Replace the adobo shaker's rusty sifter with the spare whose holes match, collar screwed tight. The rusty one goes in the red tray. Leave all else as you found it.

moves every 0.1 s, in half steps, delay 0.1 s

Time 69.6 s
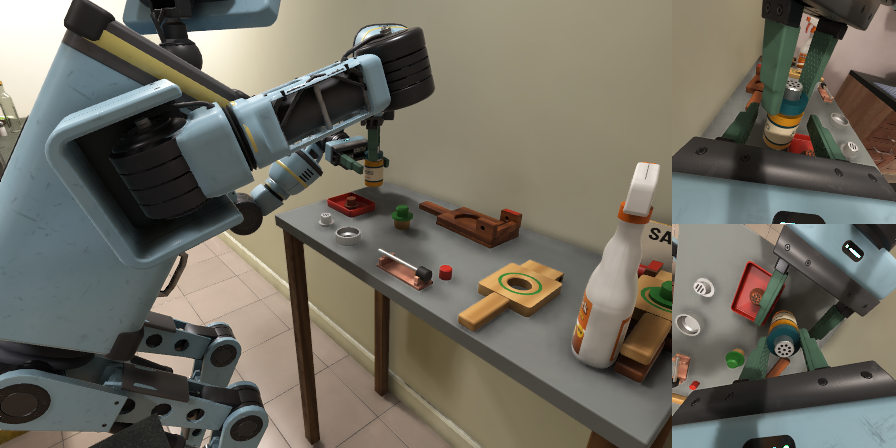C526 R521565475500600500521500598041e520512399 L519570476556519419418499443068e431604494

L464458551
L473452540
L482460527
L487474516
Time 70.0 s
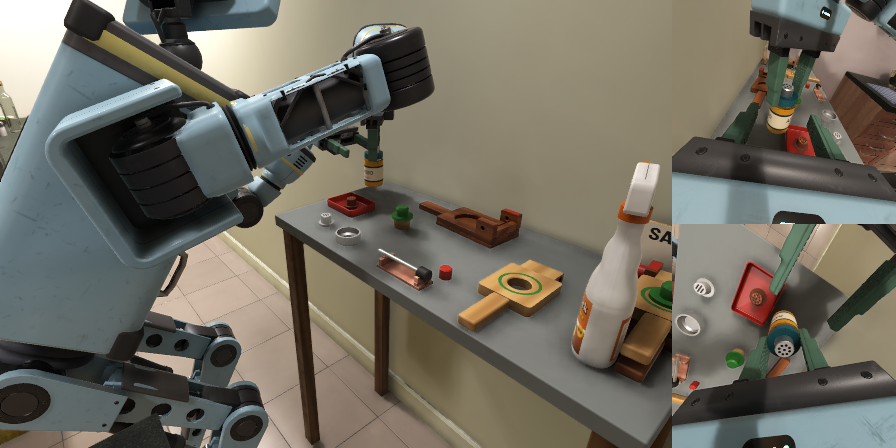C526 R521564475500600500521500598041e520512399 L511561487556519419418499443068e431601503

L495488506
L499496502
hold
hold
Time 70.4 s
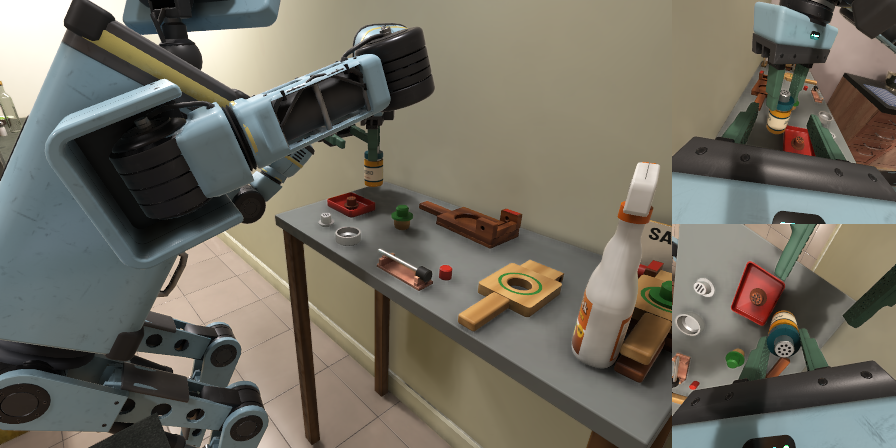C526 R521565475500600500521500598041e520512399 L510559489556519419418499443068e432601504

R520490479500504500500
R543482457500506500500
R559476438500506500500
R565474430500506500500
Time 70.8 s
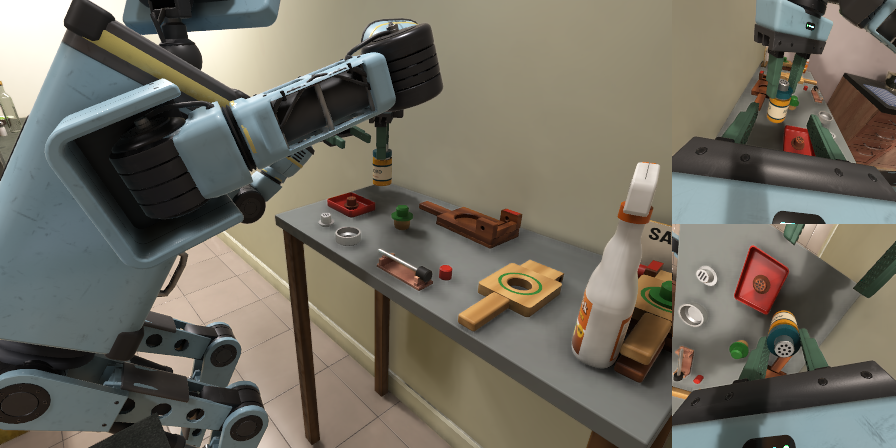C526 R527562469500600500524500597041e522511394 L510559489556519419418499443068e432601504

R571472429500506500500
R571474429500506500500
R572476427500508500500
R572478427500508500500
